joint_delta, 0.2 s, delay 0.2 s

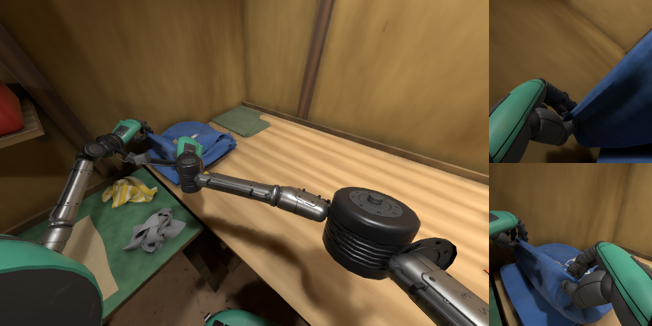R joints 78 -20 -92 65 -1 -48 113, 490 381 938, 27 65 -71, 87 14 47, 1, tips 18 43 122, 19 61 126, 5 58 125, -13 51 122, -27 53 109. L joints 8 40 29 89 71 -31 -46, 572 584 937, 68 22 -70, -73 10 -68, 2, tips 15 -41 123, 25 -57 126, 3 -60 127, -12 -49 122, -28 -51 109. Torso joints 227. Base. Head 17 34. Camera 148 27 1283, 70 24 -67, 29 -96 -4

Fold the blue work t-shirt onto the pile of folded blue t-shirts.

R475482502490553506474499t502527485i500476490m500489495r500500499l500500500 L467523531467595435433498t504469484i495521491m501514493r500500500l500500500 B500500500
